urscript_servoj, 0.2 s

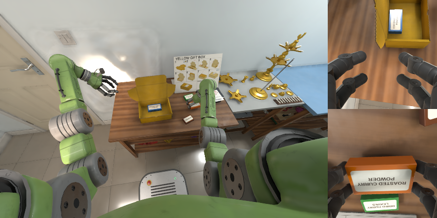R joints 16 3 55 44 41 -111 -76, 594 -325 828, 21 3 -98, -12 99 0, 84, tips 18 -52 147, 18 49 146, -18 49 147, -18 -51 147. L joints 19 32 62 13 89 -136 47, 644 229 1027, 13 -58 -80, -99 -8 -11, 44, tips 19 30 146, 18 -30 147, -18 -30 147, -18 30 147. Torso joints 685. Base. Head -8 55. Camera 107 -10 1521, 57 -8 -82, -14 -99 0
servoj([0.2849, 0.0575, 0.9571, 0.7744, 0.7159, -1.9394, -1.3320]) # right
rq_move(85) # right
set_thumb([0.018, -0.052, 0.147]) # right
set_index([0.018, 0.049, 0.146]) # right
set_middle([-0.018, 0.049, 0.147]) # right
set_ring([-0.018, -0.051, 0.147]) # right
servoj([0.3249, 0.5510, 1.0876, 0.2342, 1.5617, -2.3773, 0.8175]) # left
rq_move(166) # left
set_thumb([0.019, 0.030, 0.146]) # left
set_index([0.018, -0.030, 0.147]) # left
set_middle([-0.018, -0.030, 0.147]) # left
set_ring([-0.018, 0.030, 0.147]) # left
set_torso([0.685])
set_base([0.000, 0.000, 0.0000])
set_head([-0.1408, 0.9588])

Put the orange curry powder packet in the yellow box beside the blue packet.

servoj([0.2438, 0.0440, 1.0396, 0.7673, 0.7522, -2.0272, -1.2331]) # right
rq_move(115) # right
set_thumb([0.018, -0.041, 0.147]) # right
set_index([0.018, 0.032, 0.145]) # right
set_middle([-0.018, 0.032, 0.146]) # right
set_ring([-0.018, -0.033, 0.146]) # right
servoj([0.3251, 0.5515, 1.0865, 0.2343, 1.5614, -2.3769, 0.8169]) # left
set_thumb([0.019, 0.031, 0.146]) # left
set_middle([-0.018, -0.031, 0.147]) # left
set_base([0.000, 0.000, -0.0001])
